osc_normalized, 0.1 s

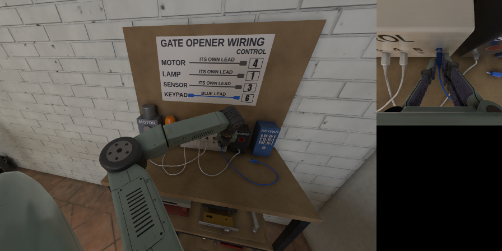R 763 217 79, 46 22 -86, 43 -90 0, 12. Base. Head 36 29. Camera 230 53 490, 71 51 -49, 58 -81 0

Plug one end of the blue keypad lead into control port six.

[0.002, -0.001, -0.002, 0.000, -0.004, -0.004, 0.53, 0.000, 0.000, 0.000, 0.000, 0.000]
